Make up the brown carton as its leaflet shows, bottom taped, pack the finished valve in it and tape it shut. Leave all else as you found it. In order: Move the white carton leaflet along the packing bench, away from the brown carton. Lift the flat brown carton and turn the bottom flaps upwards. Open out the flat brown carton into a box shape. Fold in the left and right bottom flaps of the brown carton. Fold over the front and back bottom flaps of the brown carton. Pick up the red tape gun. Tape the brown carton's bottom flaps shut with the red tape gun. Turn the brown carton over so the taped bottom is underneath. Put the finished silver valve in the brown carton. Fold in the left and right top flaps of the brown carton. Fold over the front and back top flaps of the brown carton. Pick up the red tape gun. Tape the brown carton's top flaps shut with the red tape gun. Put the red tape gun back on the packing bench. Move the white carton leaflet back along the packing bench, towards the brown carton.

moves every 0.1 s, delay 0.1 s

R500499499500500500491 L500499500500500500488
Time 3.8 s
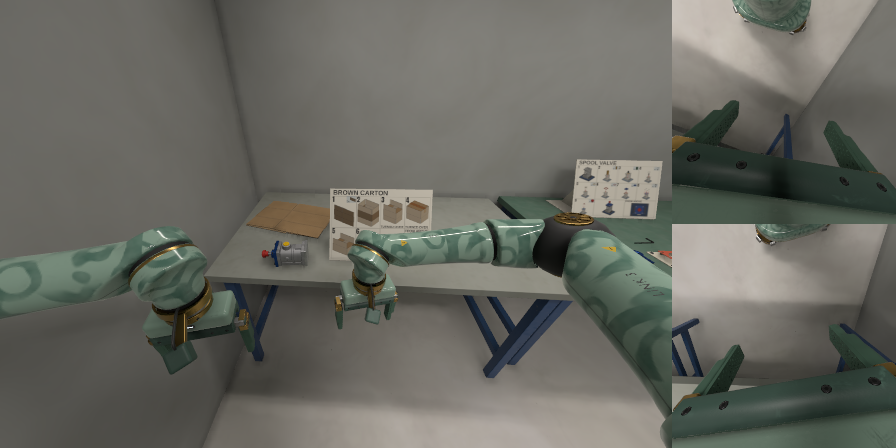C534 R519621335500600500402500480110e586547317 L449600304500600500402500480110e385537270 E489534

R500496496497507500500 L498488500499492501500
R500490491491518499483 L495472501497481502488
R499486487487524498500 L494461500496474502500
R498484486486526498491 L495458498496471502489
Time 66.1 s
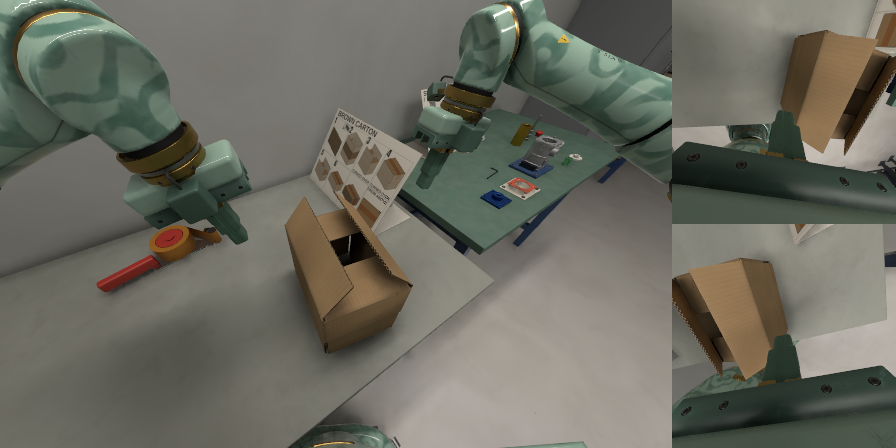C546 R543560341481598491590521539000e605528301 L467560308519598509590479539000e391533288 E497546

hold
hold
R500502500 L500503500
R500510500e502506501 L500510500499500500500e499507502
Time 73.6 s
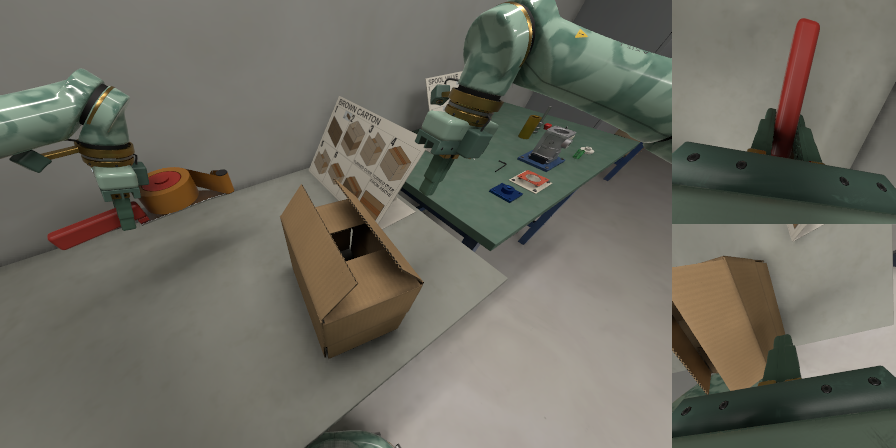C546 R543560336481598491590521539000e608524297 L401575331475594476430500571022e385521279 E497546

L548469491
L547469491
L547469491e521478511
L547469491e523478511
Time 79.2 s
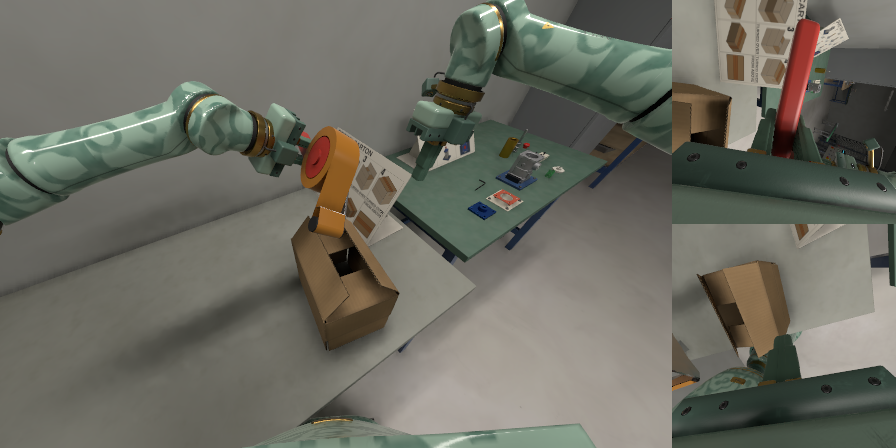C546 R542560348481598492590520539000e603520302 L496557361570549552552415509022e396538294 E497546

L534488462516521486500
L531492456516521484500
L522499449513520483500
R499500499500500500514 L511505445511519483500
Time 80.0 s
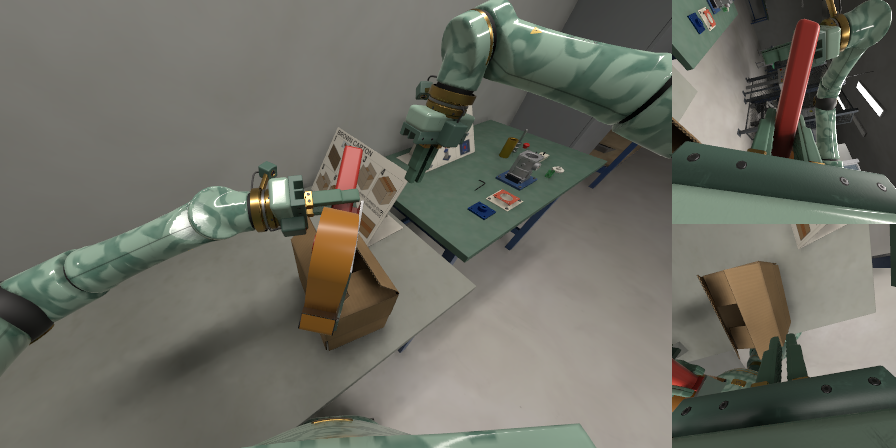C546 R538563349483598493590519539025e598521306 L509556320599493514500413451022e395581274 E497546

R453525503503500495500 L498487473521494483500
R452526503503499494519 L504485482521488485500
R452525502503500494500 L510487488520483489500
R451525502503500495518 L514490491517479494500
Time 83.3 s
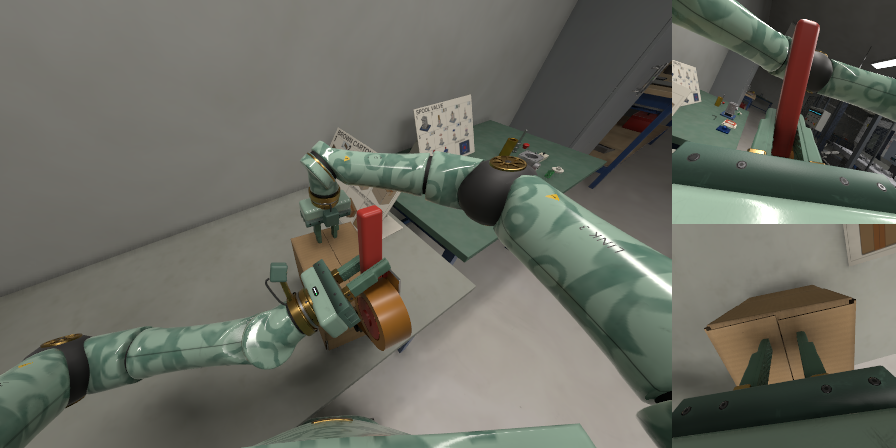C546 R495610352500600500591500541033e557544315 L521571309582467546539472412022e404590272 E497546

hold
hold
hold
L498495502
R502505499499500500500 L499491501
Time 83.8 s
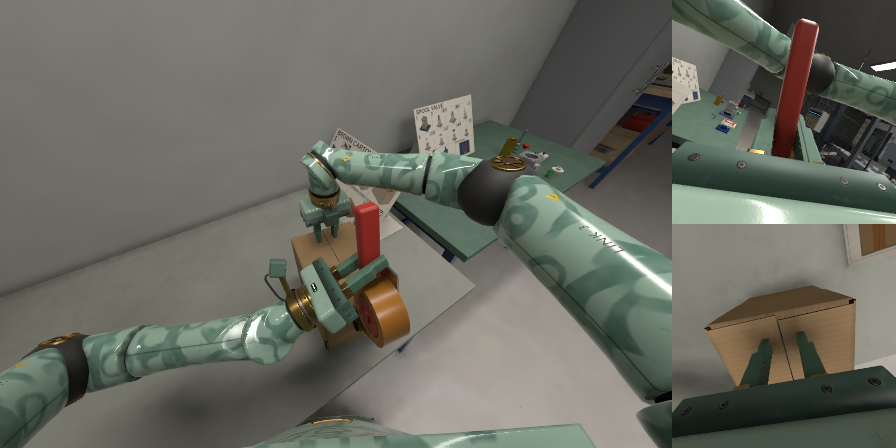C546 R495610352500600500591500541033e557544315 L520571309582467547538471412022e404590272 E497546

L499486502503499501500
L499483503
R501505499 L499482503
L499483503
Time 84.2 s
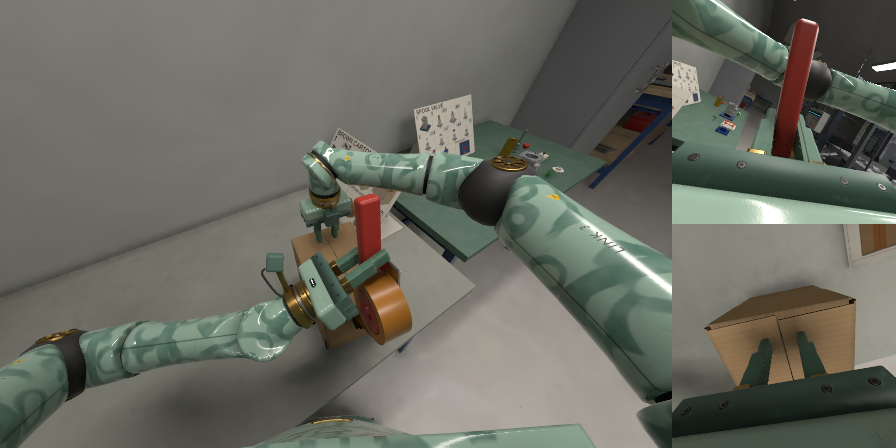C546 R495610352499600500591500541033e557544315 L520566309582467547539471412022e403588274 E497546

L499483503503499501500
L499484505
L498485506502499500500
L497489507
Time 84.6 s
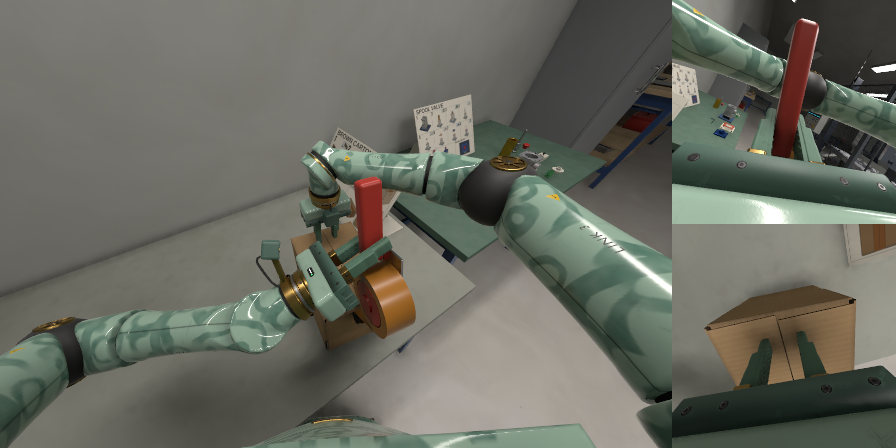C546 R495610352500600500591500541033e557544315 L520559311582467547539472412022e403585277 E497546

L496493509
L496497509
L497499506
hold
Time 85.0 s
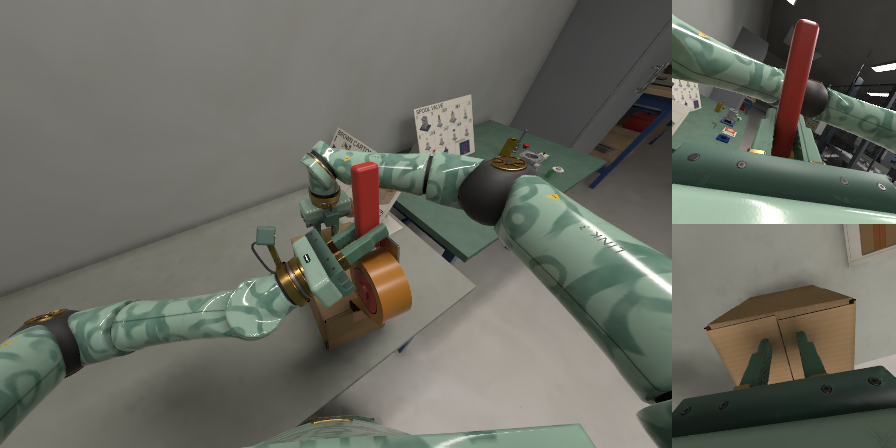C546 R495610352500600500591500541033e557544315 L518557314582467547540473412022e402583278 E497546

hold
hold
L501500500
L501501500
hold
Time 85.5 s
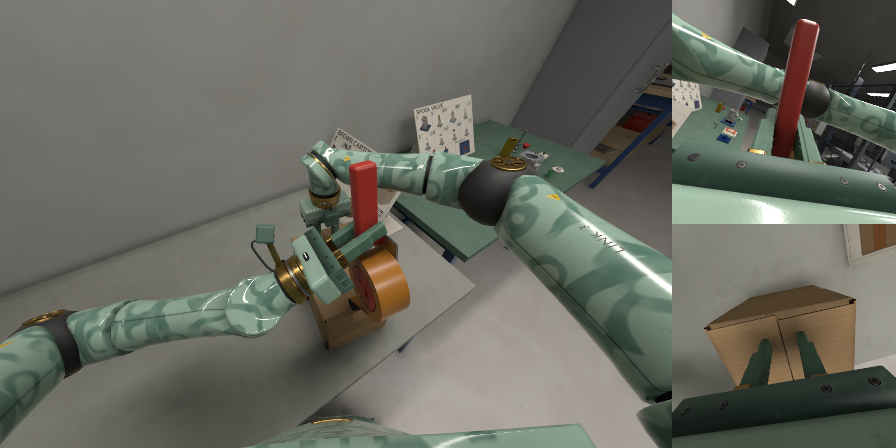C546 R495610352500600500591500541033e557544315 L518558314582467547540473412022e402584278 E497546

hold
L500500501
L500501501
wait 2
L499501502
L498501504e498497501
L496501508
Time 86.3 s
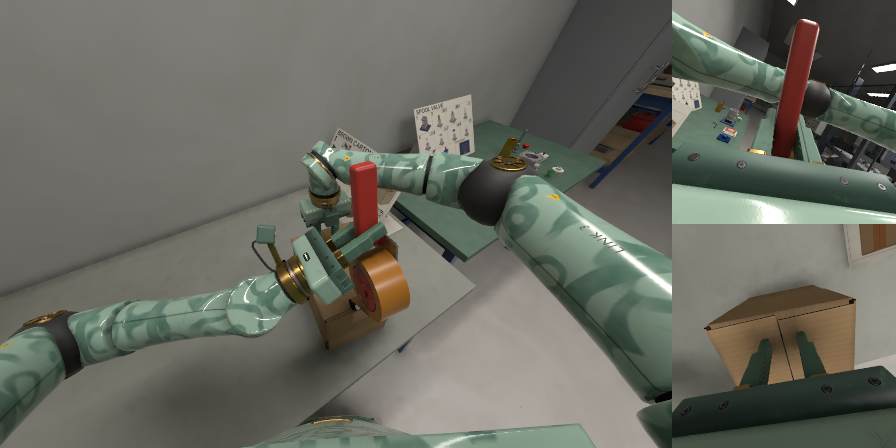C546 R495610352500600500591500541033e557544315 L518558315582467547539472412022e402583278 E497546

R502503499500500500493 L496501510500500500500
R506494497 L496501509
R510485495499500501490 L497501507
R516483494497500505500 L499500504
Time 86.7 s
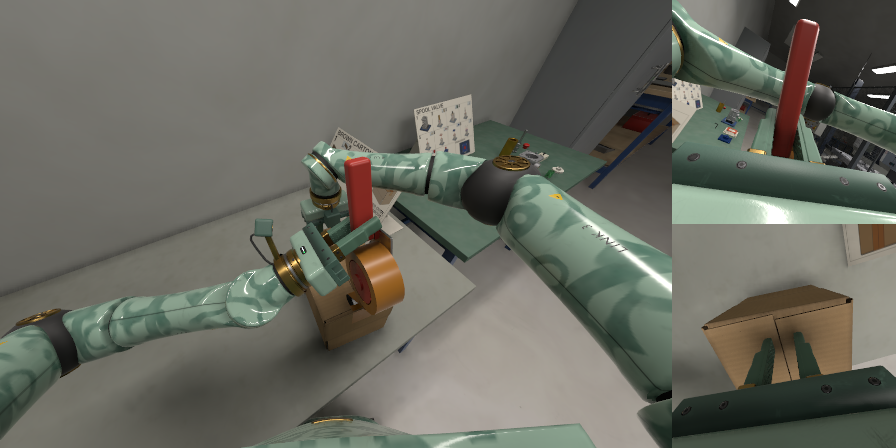C546 R497608350500600500591500541017e561542315 L516558318582467547539471413022e401582277 E497546

R521490492495500510492 L500500502
R524496492493500514500
R526499492492500516492 L500501501
R524500492492500517500 L499500501
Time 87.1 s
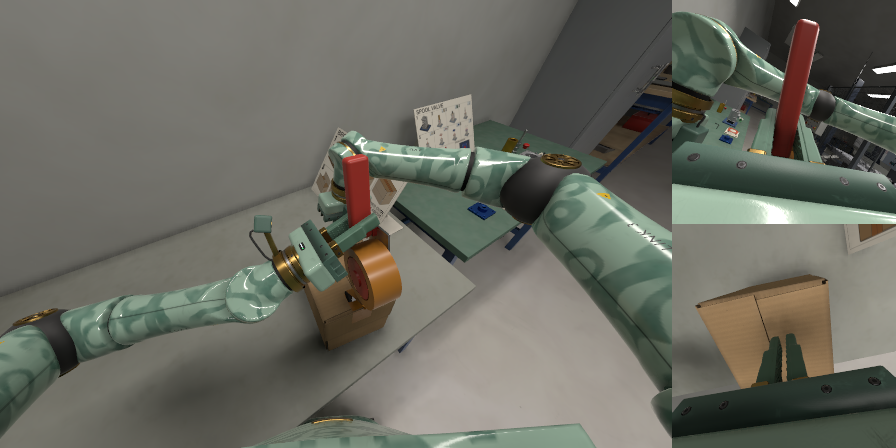C546 R506604347483598492590518540000e579545313 L516558319582467547539472413022e400582278 E497546

R521501492492500517500
R515502494493500516500 L499500501
R509503495493500516500
R506503495492500517500
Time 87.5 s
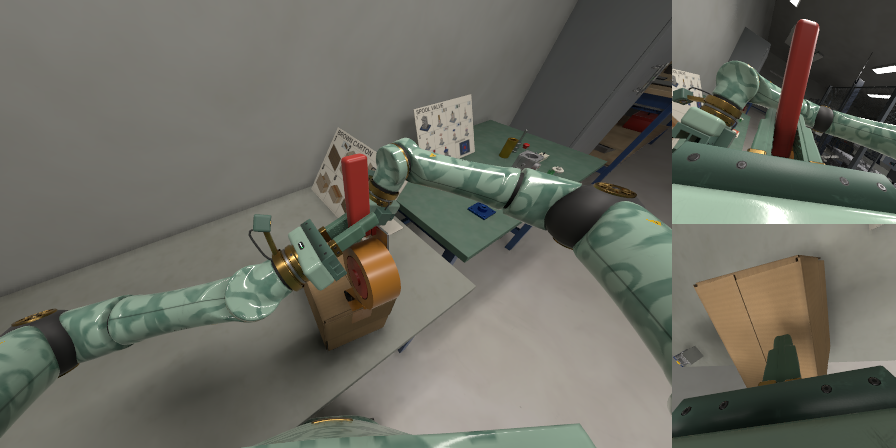C546 R514605345459590482582544537000e593553307 L515558320582467547539472413022e400582277 E497546

R505503495492500516500 L499501502
R504505496495500512500 L497501507499500500500
R502509498497500507500 L495501512498500499500
R500511499 L492502516497500499500
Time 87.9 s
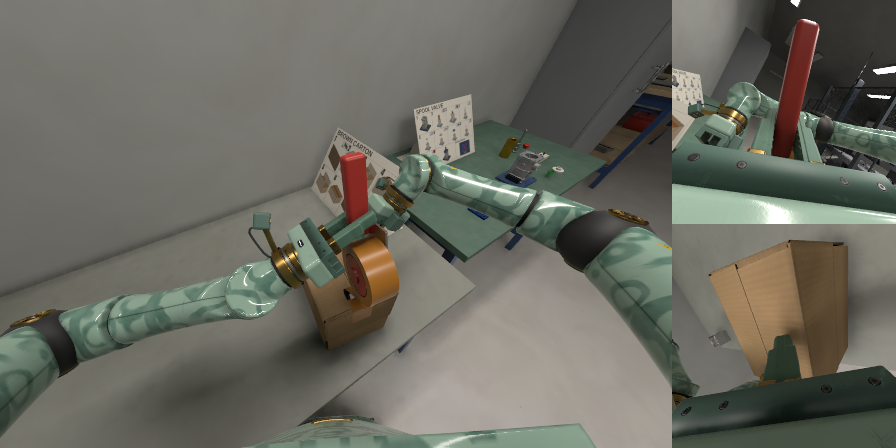C546 R516607343442577474570563532000e597560304 L515558322582467548539470413022e400582277 E497546

R500511499 L491502518497500498500
R500509499 L491502518497499498500
L492502519496499499500e498499500
L492502520496500499500e498499500
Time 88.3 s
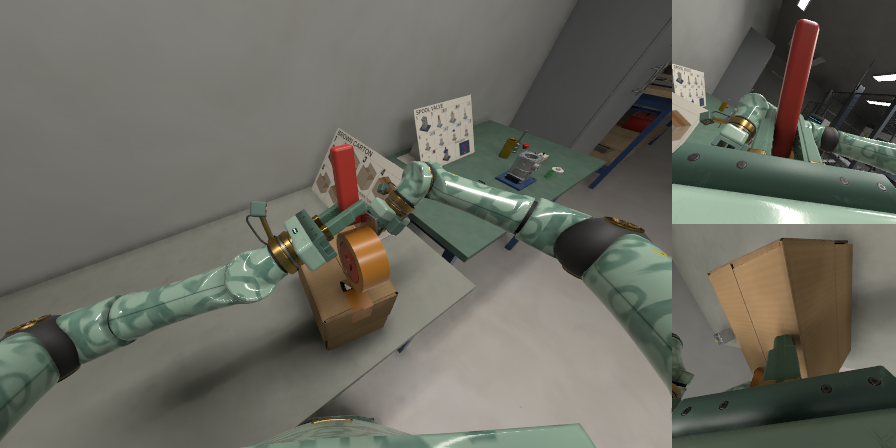C546 R516609343441576474569565532000e597560304 L511559330580468550538464415022e400583277 E497546

L492502520497500499500e500501499
R500508499 L491503520497499499500e501502499
L491503520496499498500e501501500
L491504521497500498500e500499502
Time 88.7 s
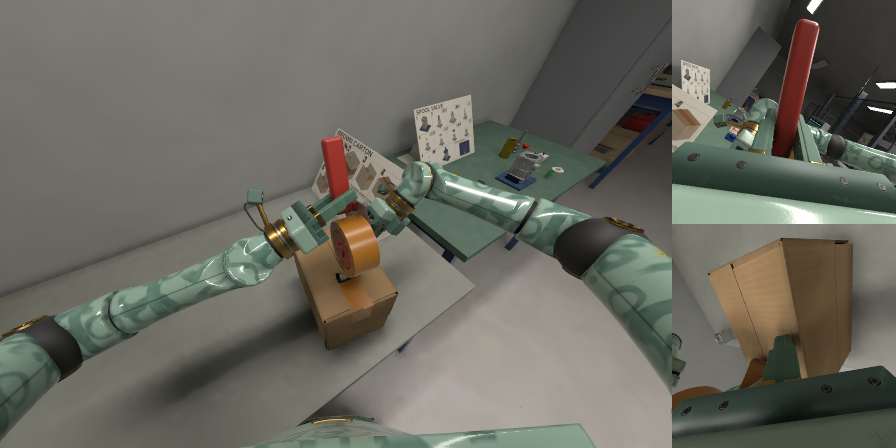C546 R516609343440576473569565532000e597561304 L507559338580469552537458417022e400584276 E497546

L491503521497500499500
L491504522497500499500
L491504522497500499500
L491504521498499500500
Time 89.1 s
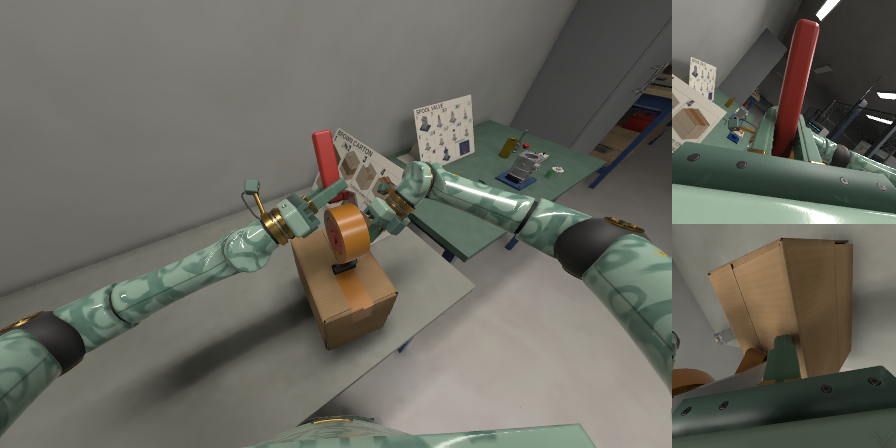C546 R516609343440576474569565532000e597560304 L503560347579469553535451420022e399580279 E497546

L491504521498499500500
L491504521497500499500
L491504521498500499500
L491503521498500500500
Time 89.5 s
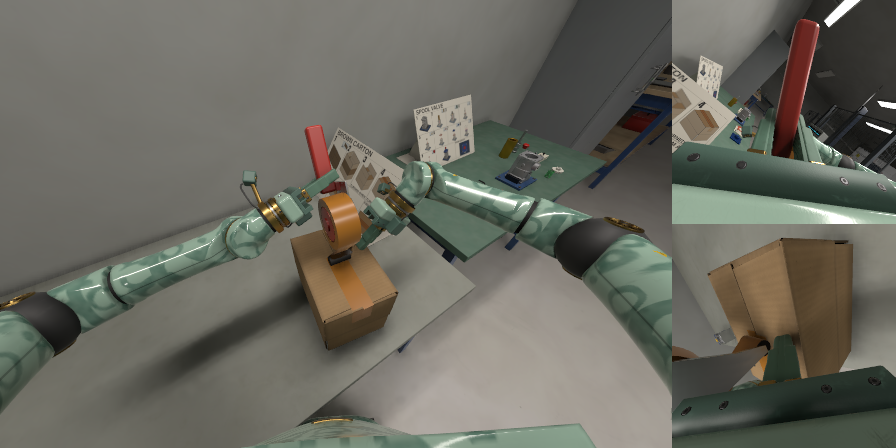C546 R516609343440576473569565531000e597560304 L500562356578471555534445424022e398574284 E497546

L491504521497500500500
L491504521498499499500
L491504521498499499500
L491505520497500499500
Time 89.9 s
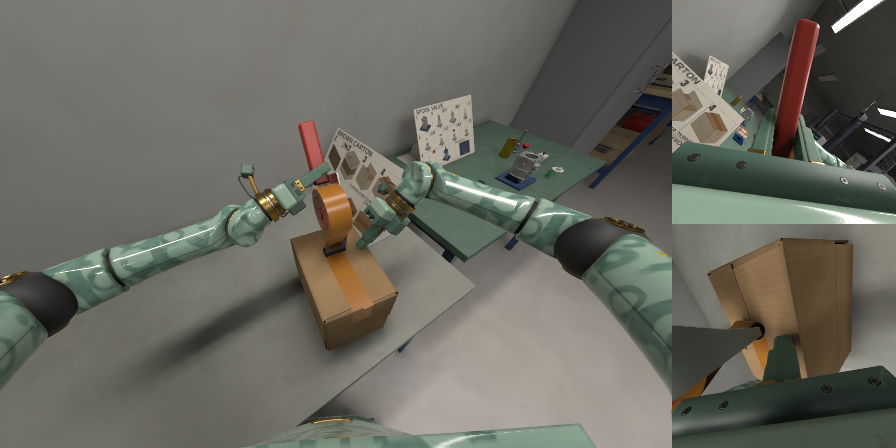C546 R516609343440576473569565531000e597560304 L496563365577472557533440427022e399568287 E497546

L491505520497500499500
L491505521498499499500
L491505521498499499500
L492505520498500500500
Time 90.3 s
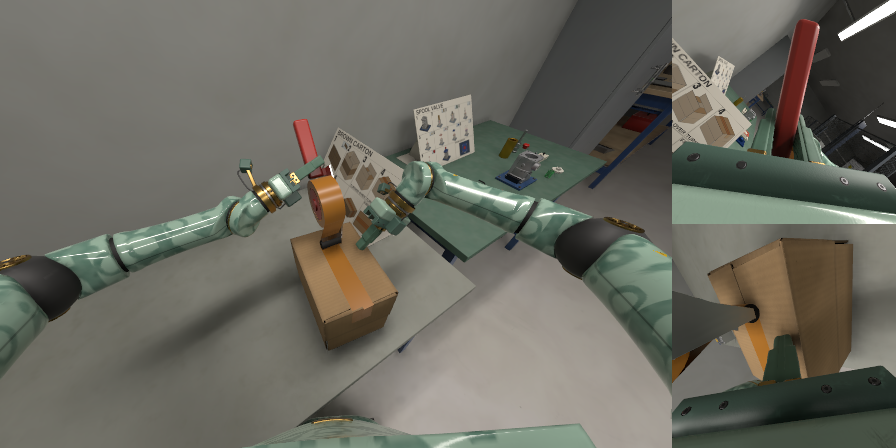C546 R516609343440576474569565531000e597560304 L491565374576474559531434431022e401564291 E497546

L491505521498500500500
L491505521498500499500
L491505521498500499500
L492505520498499499500
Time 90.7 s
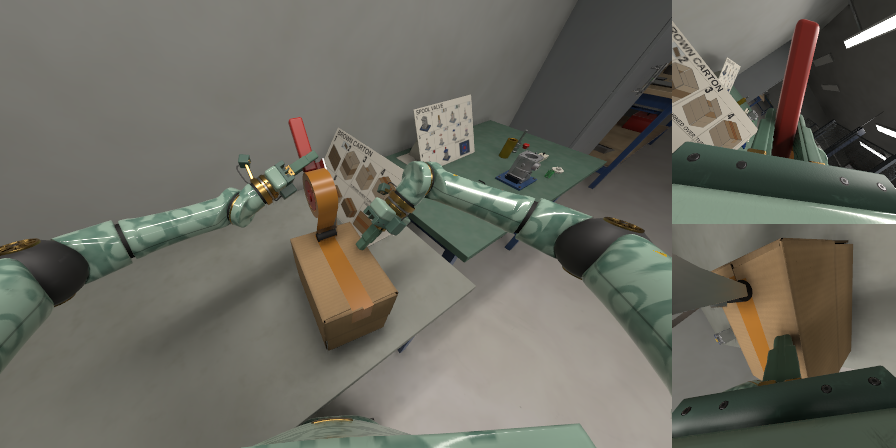C546 R516609343440576473569565531000e597560304 L488567382576475560528429435022e404560295 E497546

L492505520498499499500
L492505518498500499500
L492504517498500500500
L493504517497499499500
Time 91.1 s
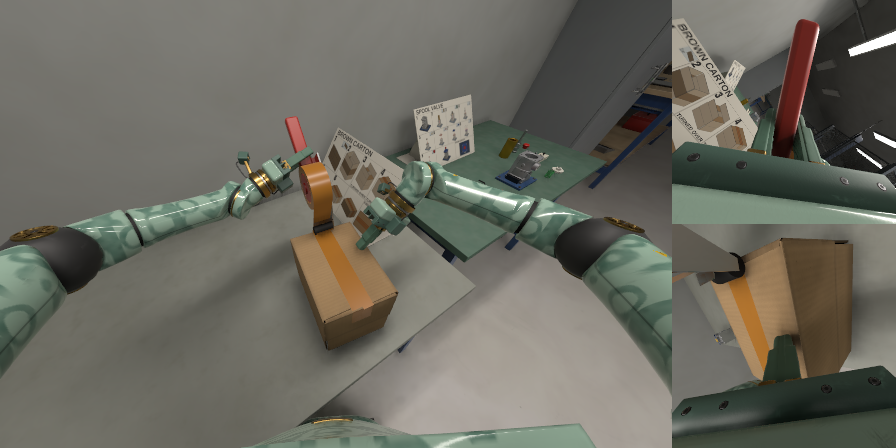C546 R516609343440576473569565531000e597560304 L484569390575477561526425439022e408558298 E497546

L494504516497499499500
L496502512
L497501508497500498500
L497503506
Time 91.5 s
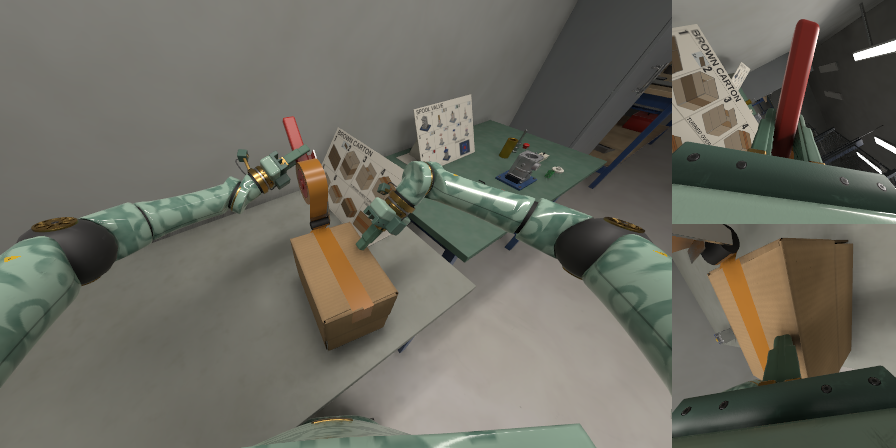C546 R516609343440576473569565531000e597560304 L482571396575479562526423442022e413557300 E497546

L498506505497500498500
L499509505496500498500
L499510505496499498500
L499507504497499499500
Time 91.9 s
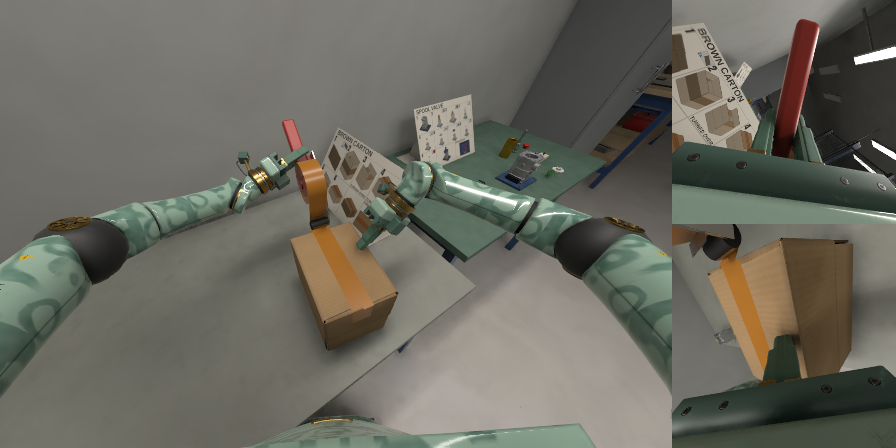C546 R516609343440576473569565531000e597560304 L481574398575479563525420445022e416559301 E497546

L500503502498500499500
L501501498
L503501494
L503501492
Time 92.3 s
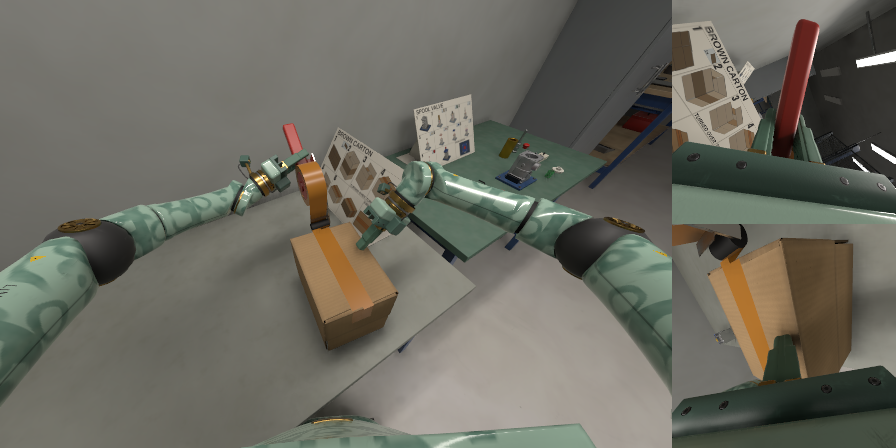C546 R516609343440576473569565531000e597560304 L481576398574480564524419446022e415560300 E497546

L504501491
L504502493
L503501496495501498500
hold
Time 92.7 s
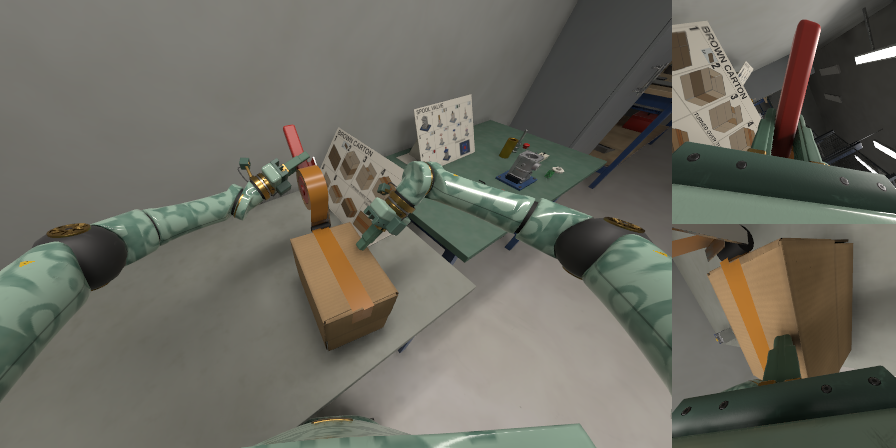C546 R516609343440576473569565531000e597560303 L481576395574479564526421444022e413560299 E497546

hold
L503506499
L503512499
L503514498
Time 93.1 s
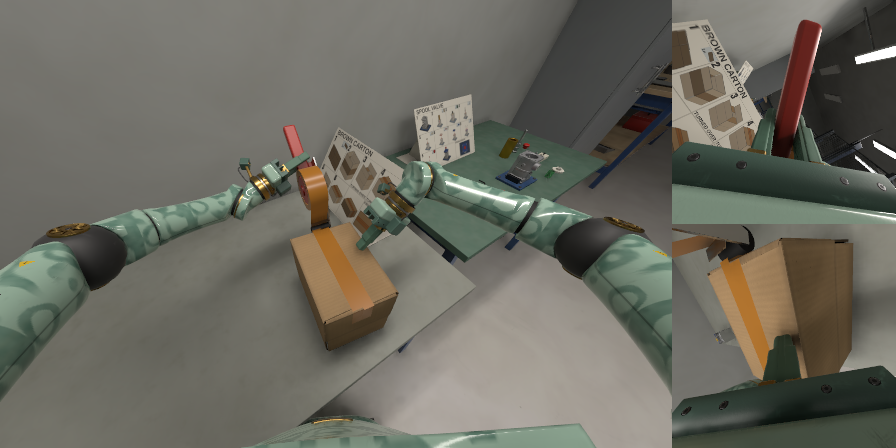C546 R516609343440576473569565531000e597560304 L482578395574479563525421444022e415561299 E497546

L502513498
L503511496497500499500
L505506493499500500500
L507497489503501501500
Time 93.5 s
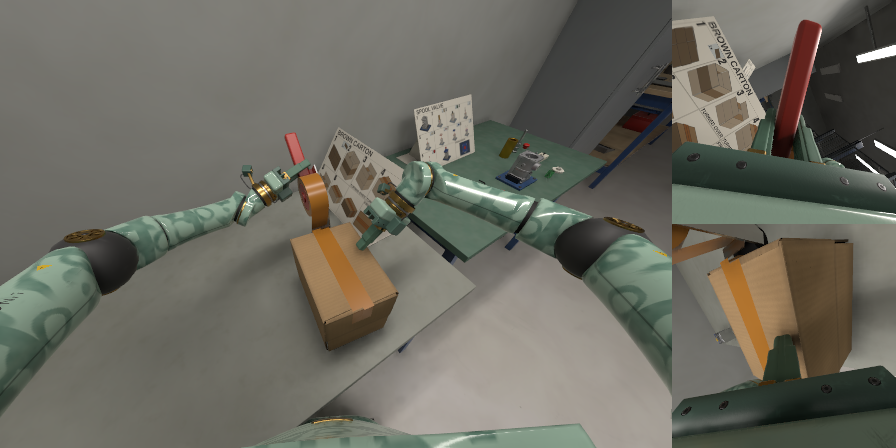C546 R516609343440576473569565531000e597560303 L482582394574478563527423442022e416564299 E497546

L508490485506501502500
L508487484507500503500
L508487484507501503500
L508488485507501503500
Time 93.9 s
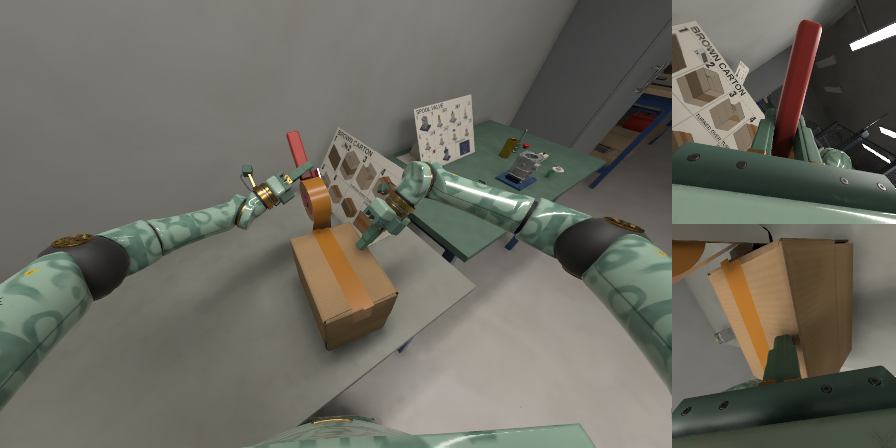C546 R516609343440576473569565531000e597560304 L485578389576474560531434432022e411564297 E497546

L507490487505501503500
L504493492502500501500
L501494499499500499500
L498489507499501500500
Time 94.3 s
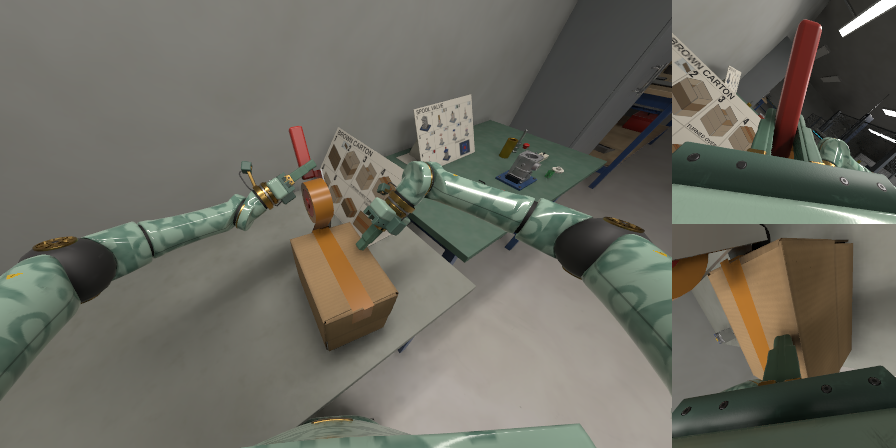C546 R516609343440576473569565531000e597560304 L486575385577472557534443425022e409563296 E497546

L494481512502500501500
R501505500 L488469510
R500501500 L484458505
R500496499 L482451500498501499500
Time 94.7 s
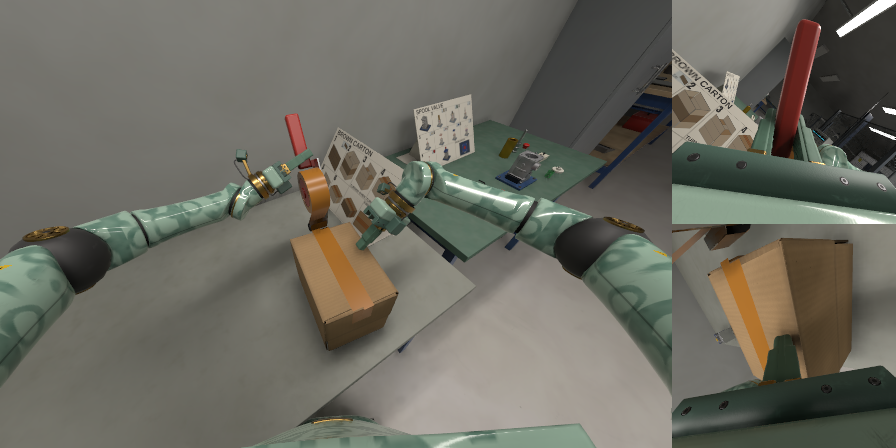C546 R516609343441576473569565531000e597560303 L483564388578471556535445424022e405555297 E497546

R501489502501501499514 L482449498
R509480513502500496510 L482449498499500499500
R518475524502499492517 L483452498499500499500
R523474532503499489500 L490470498499500499500
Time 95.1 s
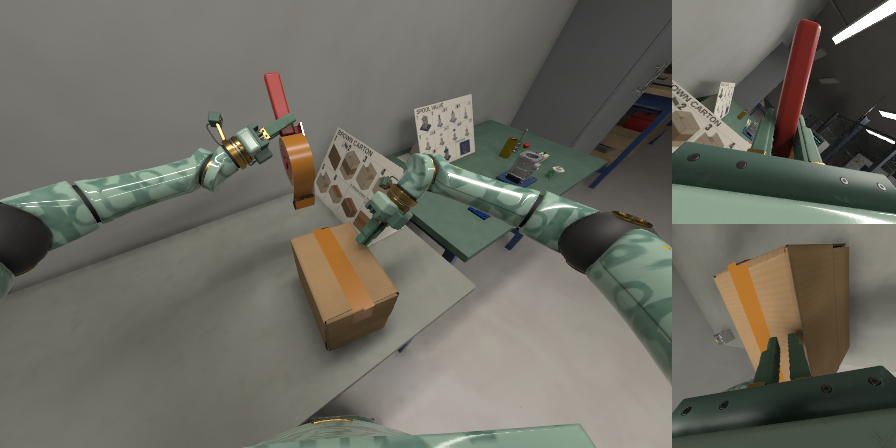C546 R519602347444579474572561532010e596554306 L475542388578472556534443425022e397542294 E497546

R525472537503499488521
R526472538503499488500 L500499500
R525473535503499488500
R515483520502499492500
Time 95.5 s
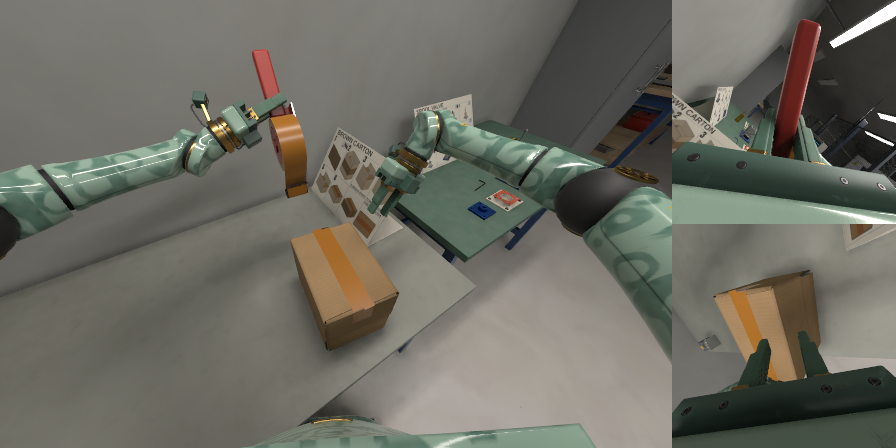C546 R530591363459588477581547536036e586539312 L473538388578472556534443425022e396541293 E497546

R505493506
hold
hold
hold
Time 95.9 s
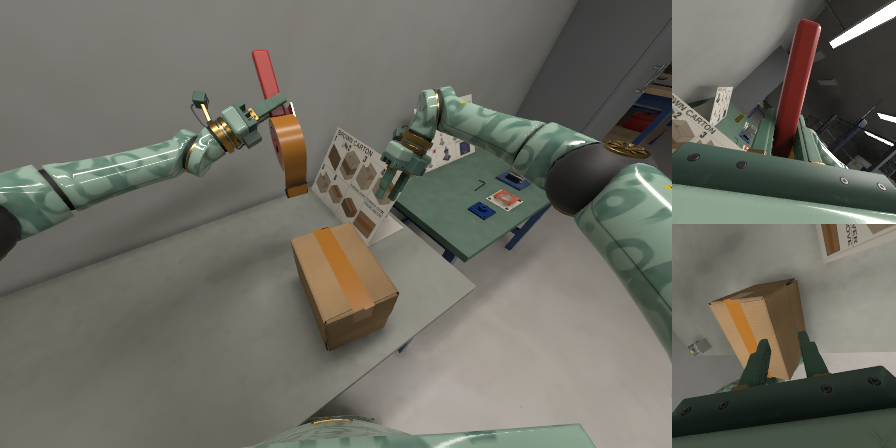C546 R533588366463590478583543537036e583537313 L473538388578472556534443425022e396541294 E497546

hold
L500499498
hold
hold
L500498499
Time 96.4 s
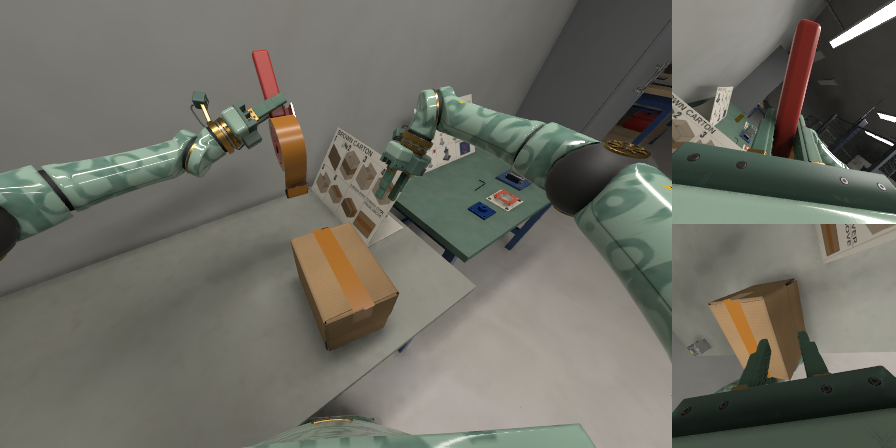C546 R533588366463590478583543537036e584537313 L473538388578472556534443425022e396541293 E497546

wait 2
R500502499 L500501499
R500509500e502509501 L500508500e499508501
R500517500e504517503 L500516500e498516502
R500523500e505521503 L500523501498500499500e497521503
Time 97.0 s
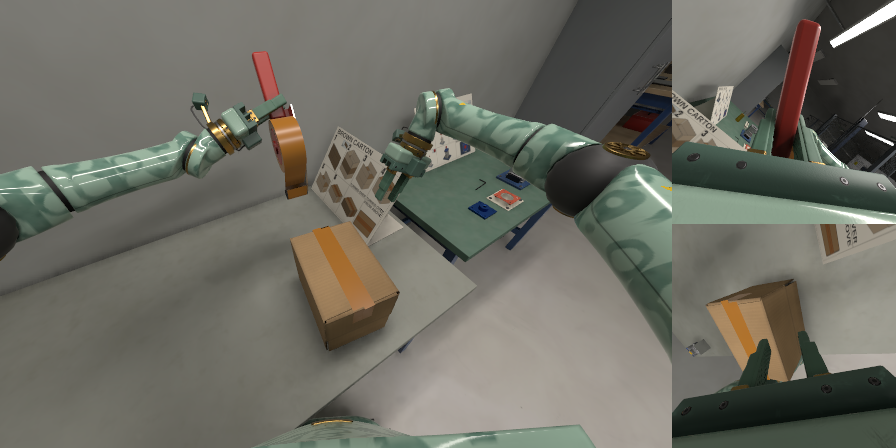C546 R533589366463590478583543536036e584538312 L473539387578472557534443425022e396541293 E497546

R500524500e505520503 L501524500e497522503
R500522499e505520503 L501522499e497522503
R500518499e506519503 L500517499e496519502
R500518499e506519503 L500517499e495519502
